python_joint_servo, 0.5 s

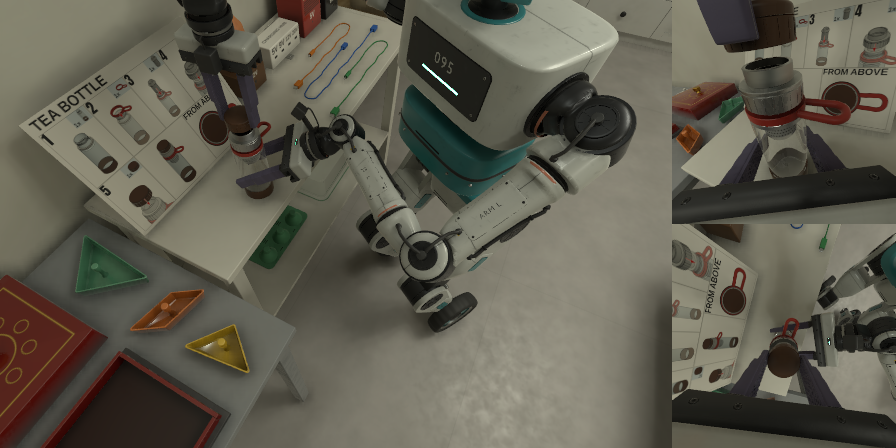R joints 113 35 -93 88 109 -101 -166, 480 -178 227, 0 0 -100, -65 76 0, 56. L joints 56 1 -85 101 -2 -72 -111, 497 -188 70, 77 -46 -44, -51 -86 0, 67. Torso joints 293. Base. Camera 591 416 718, -26 -48 -84, -87 49 -1
right.servo_j([1.979, 0.616, -1.622, 1.536, 1.902, -1.769, -2.904])
right.gripper.move(0.056)
left.servo_j([0.970, 0.021, -1.476, 1.761, -0.029, -1.258, -1.942])
left.gripper.move(0.067)
torso.move(0.293)
base.move(0.000, 0.000, 0.000)

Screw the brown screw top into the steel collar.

right.servo_j([1.934, 0.637, -1.631, 1.581, 1.867, -1.727, -2.889])
right.gripper.move(0.046)
left.servo_j([0.970, 0.020, -1.476, 1.761, -0.028, -1.259, -1.943])
left.gripper.move(0.053)
